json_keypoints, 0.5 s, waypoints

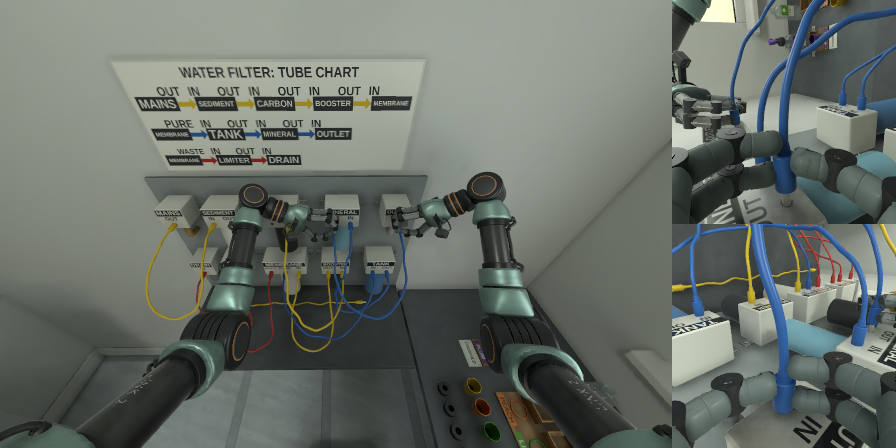R 611 -175 427, 15 74 -66, -8 67 73, 6, tips 0 -12 130, 12 10 131, -12 11 132. L 600 2 427, -3 -90 -43, 11 43 -90, 5, tips 0 12 130, 12 -9 131, -12 -11 132. Base. Head 0 41. Camera 135 -1 861, 76 0 -66, 0 -100 0
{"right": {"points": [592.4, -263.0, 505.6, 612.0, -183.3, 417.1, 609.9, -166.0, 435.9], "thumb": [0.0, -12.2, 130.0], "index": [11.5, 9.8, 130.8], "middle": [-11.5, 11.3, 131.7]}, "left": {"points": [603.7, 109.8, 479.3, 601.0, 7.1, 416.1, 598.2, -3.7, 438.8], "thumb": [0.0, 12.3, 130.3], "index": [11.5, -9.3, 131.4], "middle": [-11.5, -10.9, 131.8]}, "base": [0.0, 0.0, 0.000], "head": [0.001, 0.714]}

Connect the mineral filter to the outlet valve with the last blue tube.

{"right": {"points": [592.2, -262.3, 505.2, 613.0, -181.0, 418.7, 611.5, -167.4, 433.6], "thumb": [0.0, 8.8, 114.0], "index": [11.5, -7.2, 119.8], "middle": [-11.5, -8.7, 119.7]}, "left": {"points": [616.5, 110.3, 479.0, 610.2, 6.6, 418.1, 607.9, -1.9, 436.1], "thumb": [0.0, -10.7, 111.3], "index": [11.5, 9.7, 117.4], "middle": [-11.5, 11.1, 116.8]}, "base": [0.4, 0.8, 0.000], "head": [0.006, 0.732]}
